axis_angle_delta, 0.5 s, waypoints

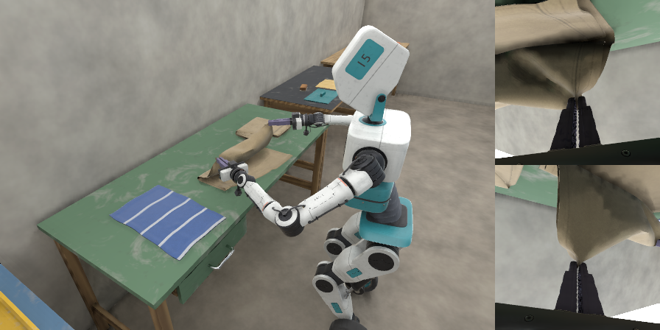R 586 -267 1001, 94 34 -10, -34 94 0, 4. L 711 93 930, 81 -58 -10, 58 81 0, 5. Base. Camera 56 1187 1681, 36 -77 -52, -91 -41 -2

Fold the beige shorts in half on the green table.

right position: -0.4 0.1 -0.2; rotation: 0.58 -0.81 -0.07 0.1
left position: -0.3 0.0 -0.2; rotation: -0.57 -0.77 -0.28 0.3; gripper: 0.0
base: 0.1 0.0 0.0
